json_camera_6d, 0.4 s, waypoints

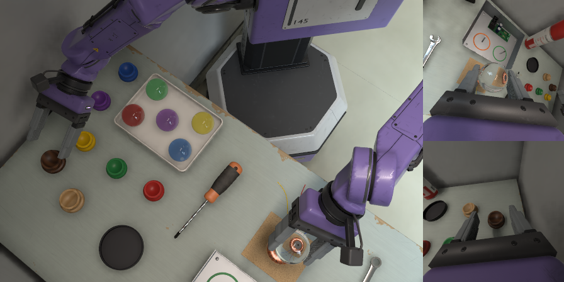R -332 5 944, -43 87 23, -87 -47 16, 67. L 138 183 789, -43 64 64, -89 -41 -19, 59. Camera 971, 0 -31 -95
{"right": {"position": [-0.332, 0.005, 0.944], "rotation": [-0.247, 0.136, -0.960, -0.868, -0.471, 0.156], "gripper": 0.067}, "left": {"position": [0.138, 0.183, 0.789], "rotation": [-0.140, 0.649, -0.748, -0.891, -0.412, -0.191], "gripper": 0.059}}

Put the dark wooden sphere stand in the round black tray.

{"right": {"position": [-0.343, 0.037, 0.988], "rotation": [-0.244, 0.139, -0.960, -0.871, -0.466, 0.155], "gripper": 0.062}, "left": {"position": [0.137, 0.183, 0.789], "rotation": [-0.139, 0.649, -0.748, -0.892, -0.411, -0.191], "gripper": 0.049}}
